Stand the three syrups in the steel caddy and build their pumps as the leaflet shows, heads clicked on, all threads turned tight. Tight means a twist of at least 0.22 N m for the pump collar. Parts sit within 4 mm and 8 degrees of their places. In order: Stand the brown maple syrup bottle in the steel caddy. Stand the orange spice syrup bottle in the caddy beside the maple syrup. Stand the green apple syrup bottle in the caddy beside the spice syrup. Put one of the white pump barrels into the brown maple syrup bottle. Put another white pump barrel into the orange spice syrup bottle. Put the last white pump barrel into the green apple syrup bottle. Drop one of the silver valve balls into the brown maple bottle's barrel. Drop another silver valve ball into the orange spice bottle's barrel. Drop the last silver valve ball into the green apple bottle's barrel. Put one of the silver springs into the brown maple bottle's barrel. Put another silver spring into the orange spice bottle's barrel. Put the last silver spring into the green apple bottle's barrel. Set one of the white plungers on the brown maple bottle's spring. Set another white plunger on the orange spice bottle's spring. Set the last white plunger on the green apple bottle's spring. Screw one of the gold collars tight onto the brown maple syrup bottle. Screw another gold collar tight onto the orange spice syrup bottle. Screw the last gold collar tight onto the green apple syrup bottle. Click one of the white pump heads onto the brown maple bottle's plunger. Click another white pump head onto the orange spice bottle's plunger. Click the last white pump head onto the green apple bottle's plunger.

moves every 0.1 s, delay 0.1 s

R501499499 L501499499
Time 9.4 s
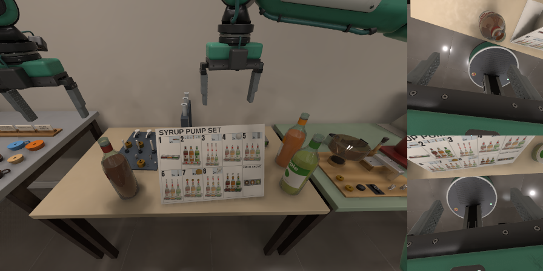C537 R516540338500600500599500514110e603500307 L409548329500600500599500514110e361507251 E492536

R501498499 L501498499
R501495499e499496501 L501495499e501496502
R501491499e499492501 L501490499e501491502
R500487498e499488502 L501486499e501487502
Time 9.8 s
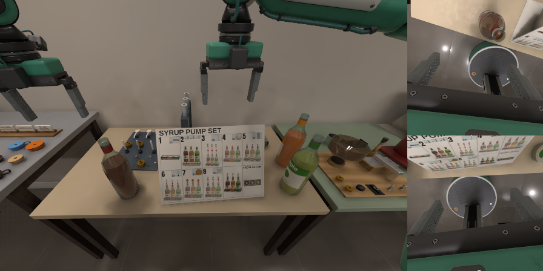C537 R516539338500600500599500514110e603500306 L409547329500600499599500514110e361506251 E492536

R501483499e499484502 L501483499e500483502
R501479499e499480501 L501479499e500480502
R501476499e499479501 L500476499e501479502
R501474499e498480501 L500474499e502478502
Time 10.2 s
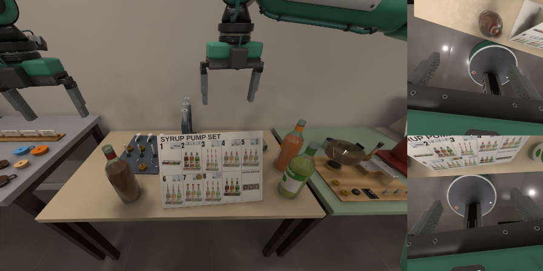C537 R516539338500600500599500514110e603500306 L408547329500600499599500514110e361506251 E492536

R500475499e498480501 L501475499e502479502
R500478499e499481501 L501478498e501480502
R501481499e500481502 L501481498e500481502
R501479499e500480501 L501479499e501479502
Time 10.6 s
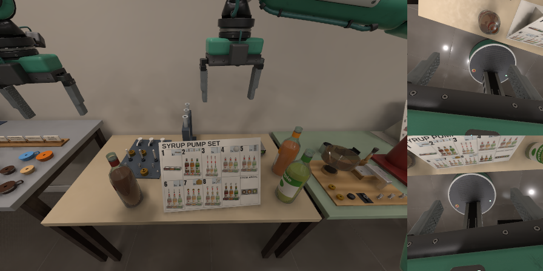C537 R516538338500600500599500514110e603500306 L409546329500600500599500514110e361506251 E492536

R501479499e499480501 L501478499e501479502
R501479499e499481501 L501478499e501480502
R501480499e499482502 L501480499e501481502
R501480499e499481502 L501480499e501480502
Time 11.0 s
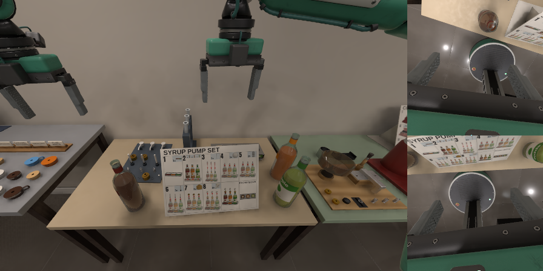C537 R516538338500600500599500514110e603500306 L409546329500600500599500514110e361506251 E492536

R501481498e499481502 L501481499e500480502
R501479498e499480501 L501478499e500480502
R501479499e499480501 L501478498e501480502
R501480499e499481502 L501480498e501480502
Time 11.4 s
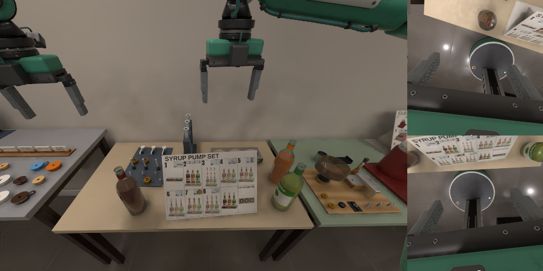C537 R516538338500600500599500514110e603500306 L409546329500600500599500514110e361506251 E492536

R501479499e499481502 L500479499e501480502
R501479499e499481501 L500479499e501480502
R500478499e499480501 L501478499e501480502
R500480498e499481502 L501480498e501480502
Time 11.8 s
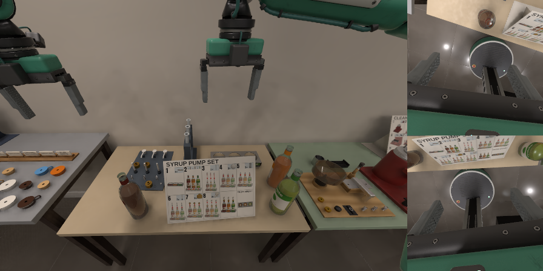C537 R516538338500600500599500514110e603500306 L409546329500600499599500514110e361506251 E492536

R501480498e499481502 L501480499e501480502
R501480499e499481501 L501480499e501480503
R501479499e499480501 L501478499e501480503
R501479499e499481502 L501479499e501480502
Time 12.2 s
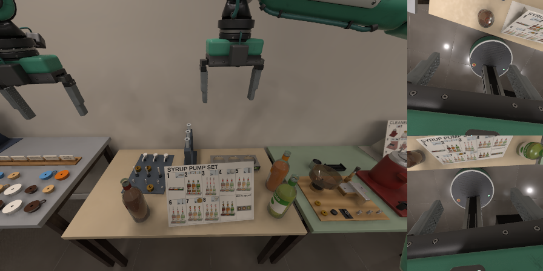C537 R516538338500600500599500514110e603500306 L409546329500600499599500514110e361506251 E492536

R501480499e499481502 L501480499e501480502
R501479499e499480501 L501479498e501480502
R501479498e499480501 L501478498e501480502
R501480498e499481502 L501479499e501480502
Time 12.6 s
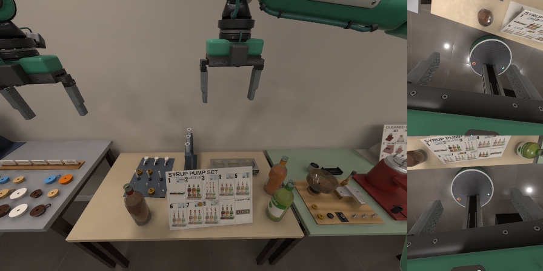C537 R516538337500600500599500514110e603500306 L409546329500600499599500514110e361506251 E492536

R501482499e500482502 L501482499e500481503
R501485499e500482502 L501485499e500481502
R501489499e500487502 L501488499e500486502
R501493499e499493502 L501492499e500493502
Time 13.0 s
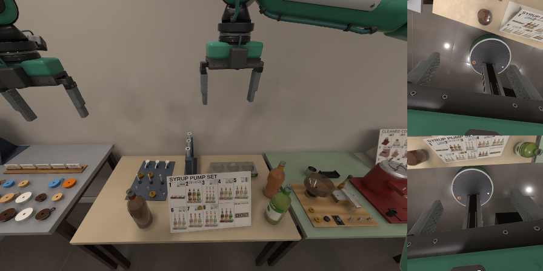C537 R516540338500600500599500514110e603500306 L409548329500600499599500514110e361506251 E492536

hold
hold
L502504499500502500460
L504511500500505500460
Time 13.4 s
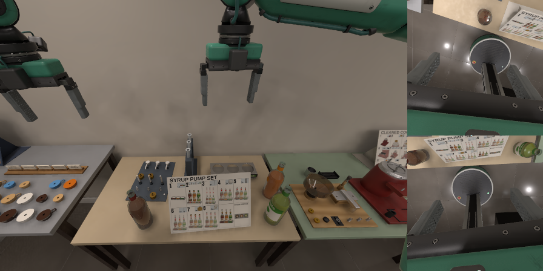C537 R516540338500600500599500514110e603500306 L409549329500600499599500513100e360507251 E492536

L506523501500510500462
L508534503500515500500e497511510
L510544505501519500500e497513514
L512552505501522500500e497517518
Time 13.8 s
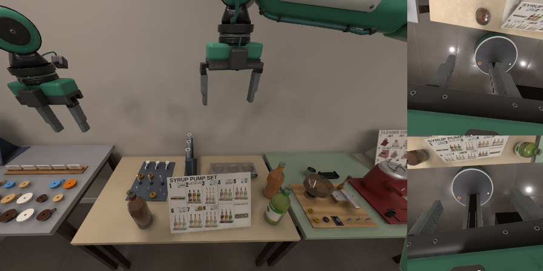C537 R516540338500600500599500514110e603500306 L412564331500600500600500492062e359512255 E492536

L513554505500523500500e498518520
L513556505500523500500e499519521
L512556505501522500500e500520522
L511557505501521500500e501521523
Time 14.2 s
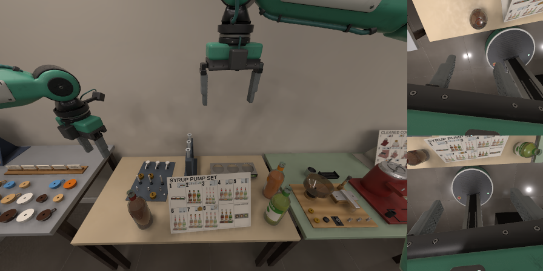C537 R516540338500600500599500514110e603500306 L417589334499600500591500458062e358520264 E492536

R501499498 L510557504501518499500e502521522
L509556503500515499500e502524522
L507557502500512500500e499535522
L505555502501508500500e500534520
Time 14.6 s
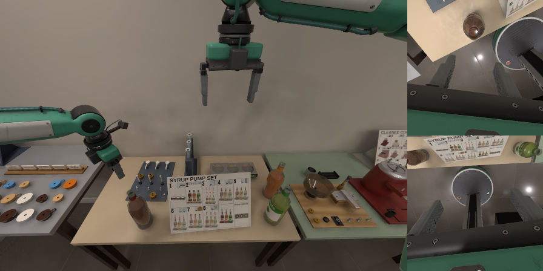C537 R516540337500600500599500514110e603500306 L421614336500600499578500438062e358531273 E492536

L503552501501505500500e502526517
L502543500501503500500e503520514
L502531499
L501517499e500514505
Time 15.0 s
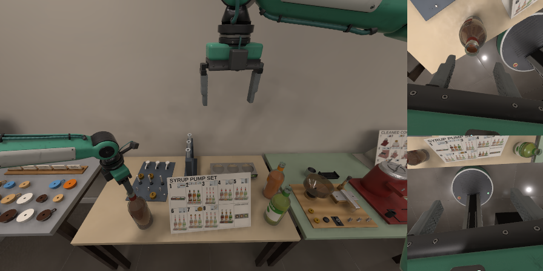C537 R516540337500600500599500514110e603500306 L422634336500600500575500433062e359541279 E492536

L501507498e499510502
hold
hold
hold
hold
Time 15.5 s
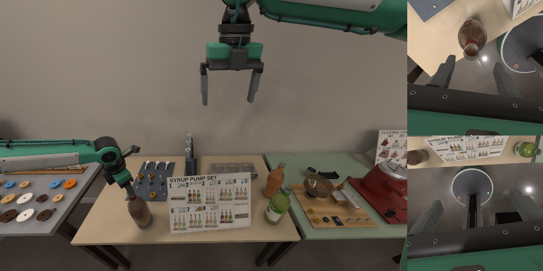C537 R516540337500600500599500514110e603500306 L422636336500600500575500434062e359543279 E492536

hold
L501498499
L501497498
hold
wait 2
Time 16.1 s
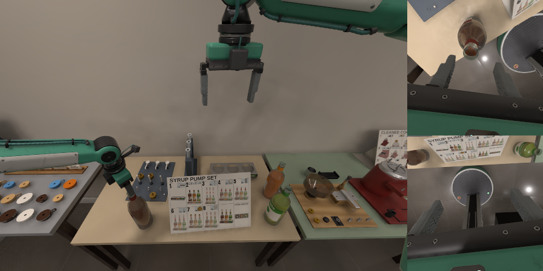C537 R516540337500600500599500514110e603500306 L422635336500600500575500434062e359543279 E492536

L498508503
L496516507
L497519505
L500519501
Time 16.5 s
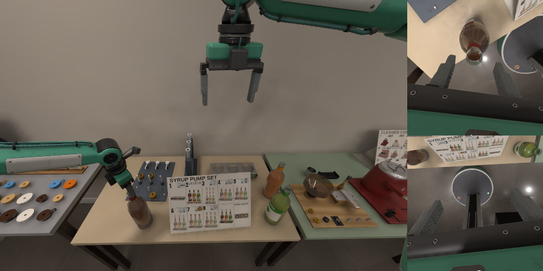C537 R516540337500600500599500514110e603500306 L420641338500600500575500434062e359546281 E492536

L501520499
L501521498
L501522499e500522504
L500521499
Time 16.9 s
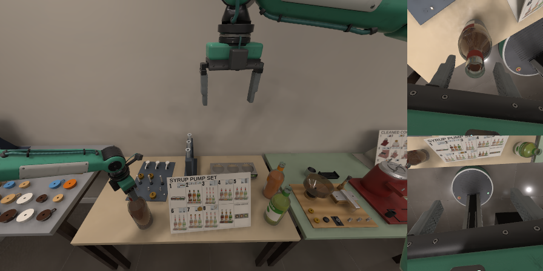C537 R516540337500600500599500514110e603500306 L421651338500600500575500434062e360553283 E492536

L500513499
hold
hold
hold
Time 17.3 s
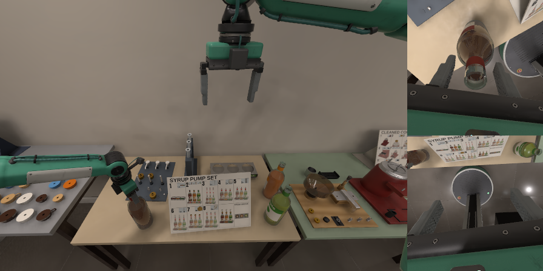C537 R516539337500600500599500514110e603500306 L421654338500600500575500434062e360555283 E492536

L500499499500500500460
L500499499500500500460
L500499499500500500460
L501499499500500500461
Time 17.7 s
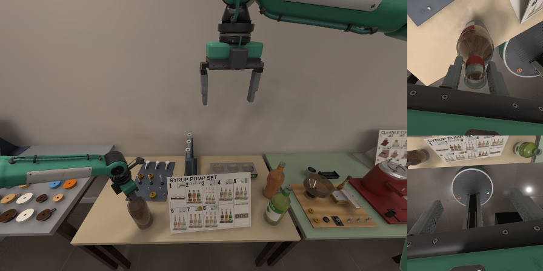C537 R516539337500600500599500514110e603500306 L420654338500600500575500434028e360555283 E492536

hold
hold
L500496499
L500490499
L501477499
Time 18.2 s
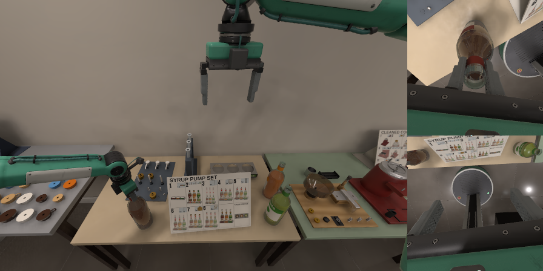C538 R516540337500600500599500514110e603500306 L420654338500600500575500434028e360555283 E492536

L502461500
L502444500e496476490
L502436499e496473488
L502436499e497474488
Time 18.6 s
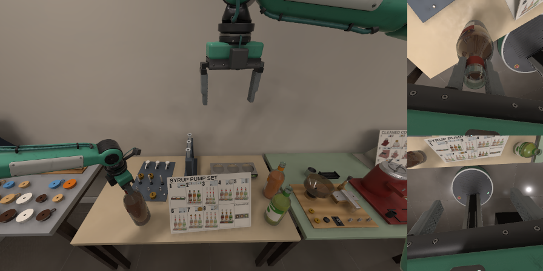C538 R516539337500600500599500514110e603500306 L421635338500600499575499434028e358546278 E492536

L501437499e498477489
L501436500e500476490
L501436500e500476489
L501436500e502478491
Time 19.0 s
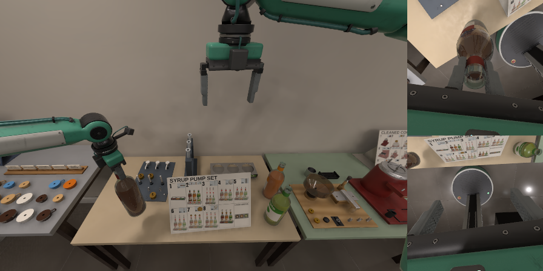C538 R516540337500600500599499514110e603500306 L421609337500600499575499434028e357536273 E492536

L501436500e503479493
L502440500e504480494
L502446499e505482496
L502458499e505486498
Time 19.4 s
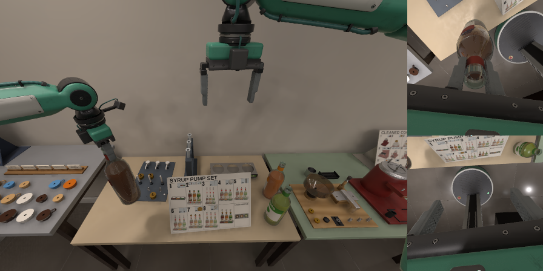C538 R516540337500600500599500514110e603500306 L420585338500600499575499434028e358528270 E492536

L502470500e504489499
L501482499e503494500
Le502497501
hold
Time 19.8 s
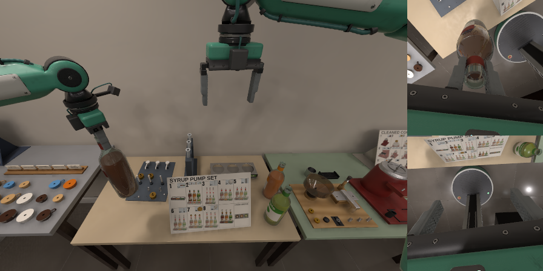C538 R516540337500600500599500514110e603500306 L420578338500600500575500434028e359525269 E492536

hold
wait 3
L503494498
hold
hold
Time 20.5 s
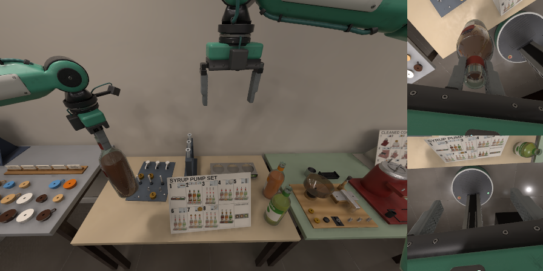C538 R516540337500600500599500514110e603500306 L421578338500600500575500434028e359525269 E492536

hold
B501500499
B505496491
B513488477
B522480461
